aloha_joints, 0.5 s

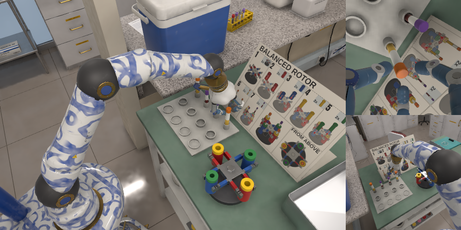R joints 16 32 -8 83 6 44 -5, 626 -221 1011, 34 -13 -93, 87 -33 36, 37, tips 0 -26 146, 23 13 146, -23 13 146. Torso joints 522. Camera 8 -484 1741, 50 43 -76, 59 -81 -7
[0.279, 0.556, -0.136, 1.455, 0.110, 0.764, -0.080, 0.26, 0.000, -0.026, 0.146, 0.023, 0.013, 0.146, -0.023, 0.013, 0.146, 0.522]

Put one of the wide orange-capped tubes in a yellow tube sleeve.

[0.282, 0.567, -0.134, 1.471, 0.112, 0.737, -0.084, 0.17, 0.000, -0.019, 0.146, 0.017, 0.010, 0.146, -0.017, 0.010, 0.146, 0.522]
